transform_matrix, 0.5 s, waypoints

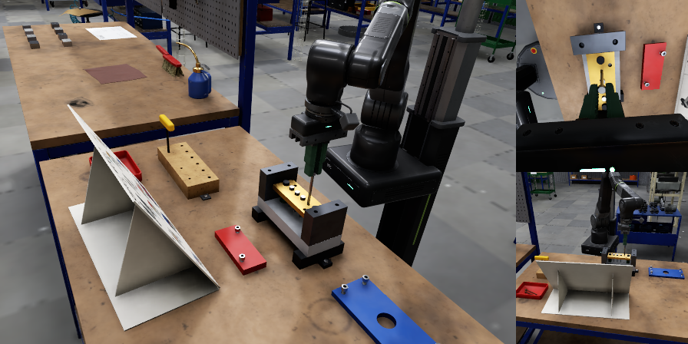R 471 299 198, 0 0 -100, 99 14 0, 10. Base. Camera 881 934 624, -35 -78 -51, -93 37 6
matrix: -0.142 0.990 -0.002 0.471 0.990 0.142 -0.001 0.299 0.000 -0.002 -1.000 0.198; gripper: 0.010
base: 0.000 0.000 0.000

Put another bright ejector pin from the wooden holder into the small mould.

matrix: -0.142 0.990 -0.002 0.471 0.990 0.142 0.001 0.299 0.001 -0.002 -1.000 0.174; gripper: 0.007
